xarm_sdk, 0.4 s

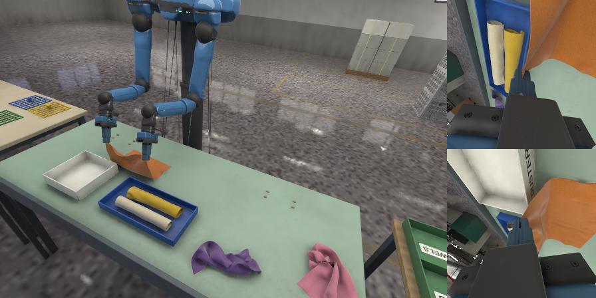R 590 -81 152, 51 36 -78, -84 3 -53, 2. L 596 188 150, 51 23 -83, -85 4 -52, 2. Base. Camera 1206 836 824, -75 -31 -58, -43 90 8
right.set_servo_cartesian([590.0, -80.8, 151.8, -145.6, 18.6, -79.7])
right.set_gripper_position(16)
left.set_servo_cartesian([596.4, 187.7, 149.9, -147.8, 12.6, -85.0])
left.set_gripper_position(17)
base.move(0.0, 0.0, 0.0)

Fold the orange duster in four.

right.set_servo_cartesian([567.6, -75.0, 128.7, -142.0, 13.0, -73.1])
right.set_gripper_position(8)
left.set_servo_cartesian([582.9, 193.7, 127.2, -145.1, 9.3, -81.1])
left.set_gripper_position(14)
